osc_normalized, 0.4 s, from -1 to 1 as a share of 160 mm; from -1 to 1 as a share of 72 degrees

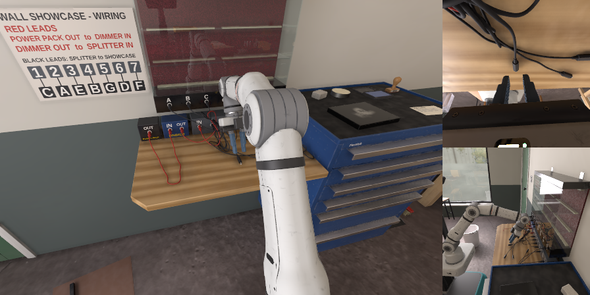R 570 12 53, -47 -10 -87, 21 -98 0, 23. Base. Camera 11 140 480, 80 -9 -59, -11 -99 0

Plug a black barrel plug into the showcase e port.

[-0.012, 0.000, -0.080, 0.013, -0.053, -0.004, 0.57, 0.000, 0.000, 0.000]
